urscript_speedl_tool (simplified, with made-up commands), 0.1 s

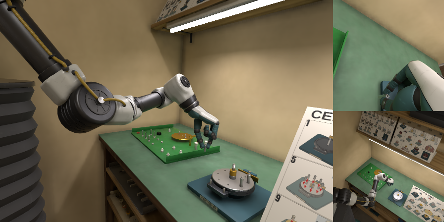R 144 232 615, 1 98 -18, 100 0 7, 0, tips 15 37 124, 16 56 126, 7 44 64, -10 42 58, -22 41 53. Base. Camera 323, 1 19 98, 100 -4 0

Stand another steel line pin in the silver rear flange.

speedl(in_tool([-0.194, 0.127, 0.017, 0.05, -0.04, 0.39]), a=5)
rq_move(255)
set_thumb([0.000, 0.000, 0.000])
set_index([0.000, 0.000, 0.000])
set_middle([0.000, 0.000, 0.000])
set_ring([0.000, 0.000, 0.000])
set_little([0.000, 0.000, 0.000])
set_base([0.000, 0.000, 0.00])
